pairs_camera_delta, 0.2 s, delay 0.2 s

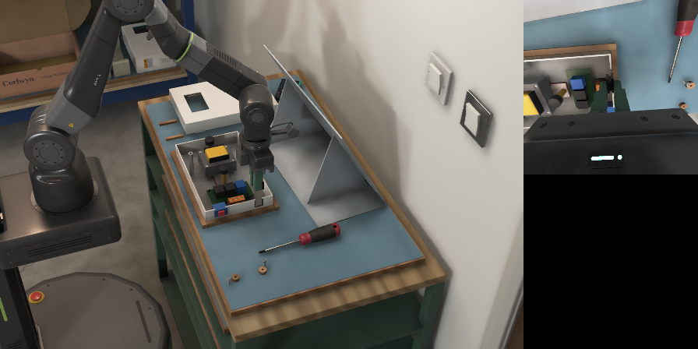R -13 21 1873, -1 75 66, 36 62 -70, 10. Base. Camera 1370, 1 -75 -66

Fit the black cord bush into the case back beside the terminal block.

position x=+2 y=+18 z=+14 rotation rx=+0.1 ry=+0.4 rz=+0.4 grip=-10 | base forward=+0 left=+0 turn_left=+0.0
